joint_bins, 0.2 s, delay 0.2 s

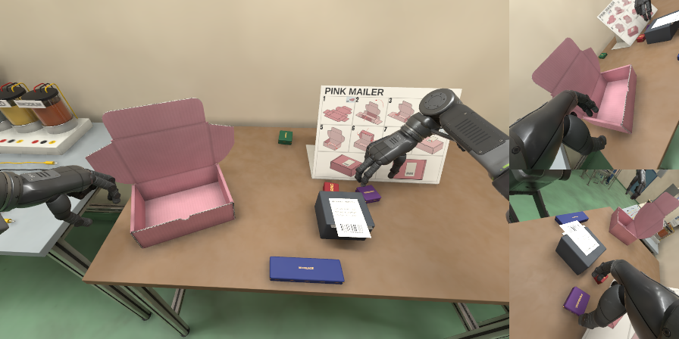R joints 79 46 -69 52 110 -97 -95, 525 -353 93, 1 -5 -100, -21 98 -6, 77, tips 15 1 125, 24 93 125, 7 93 125, -10 40 66, -21 39 59. L joints -10 69 30 132 83 -71 4, 358 320 174, 12 -7 -99, -86 50 -14, 47, tips 15 -16 124, 24 -78 126, 6 -78 126, -10 -40 66, -22 -40 59. Torso joints 308. Base. Head 0 42. Camera 89 0 543, 72 0 -69, 0 -100 0

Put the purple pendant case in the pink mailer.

119 123 129 117 125 135 118 150 129 140 128 128 123 128 128 123 127 128 128 126 128 128 126 128 128 128 128 128 128 128 124 128 128 128 128 128 128 128 128 128 128 128 128 128 128 128 128 128 128 128 128 128
